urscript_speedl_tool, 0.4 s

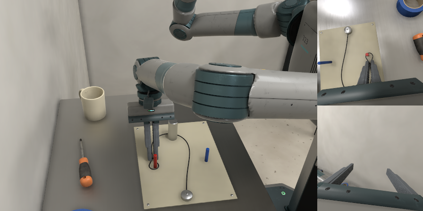R -63 268 978, -80 7 -59, -58 14 80, 128. L -13 709 709, 4 96 -28, -99 0 -14, 7. Camera 727, 0 59 80, 100 -1 0

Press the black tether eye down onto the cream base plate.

speedl(in_tool([0.000, 0.000, 0.000, 0.00, 0.00, 0.00]), a=5) # right
rq_move(0) # right
speedl(in_tool([0.000, 0.000, 0.000, 0.00, 0.00, 0.00]), a=5) # left
rq_move(214) # left
